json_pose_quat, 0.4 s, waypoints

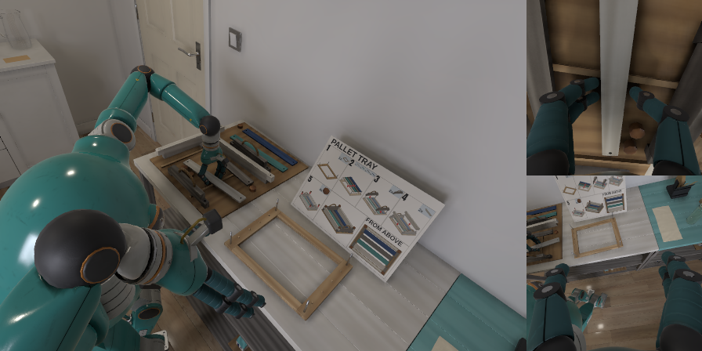R 283 -323 1258, 63 25 -73, 31 -95 -6, 126, tips 0 -75 146, 12 74 147, -12 74 147. L 374 328 849, 3 -4 -100, -85 -53 0, 43, tips 0 31 145, 12 -29 147, -12 -29 147. Base. Camera 220 -587 1683, 28 70 -66, 95 -29 10
{"right": {"position": [0.283, -0.323, 1.258], "rotation": [0.085, -0.921, -0.138, -0.355], "gripper": 0.126, "thumb": [0.000, -0.075, 0.146], "index": [0.012, 0.074, 0.147], "middle": [-0.012, 0.074, 0.147]}, "left": {"position": [0.374, 0.328, 0.849], "rotation": [0.012, 0.874, -0.485, 0.022], "gripper": 0.043, "thumb": [0.000, 0.031, 0.145], "index": [0.012, -0.029, 0.147], "middle": [-0.012, -0.029, 0.147]}, "base": [0.000, 0.000, 0.000]}

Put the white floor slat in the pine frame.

{"left": {"position": [0.374, 0.328, 0.845], "rotation": [0.011, 0.874, -0.485, 0.023], "gripper": 0.042, "thumb": [0.000, 0.028, 0.145], "index": [0.012, -0.027, 0.147], "middle": [-0.012, -0.027, 0.147]}}
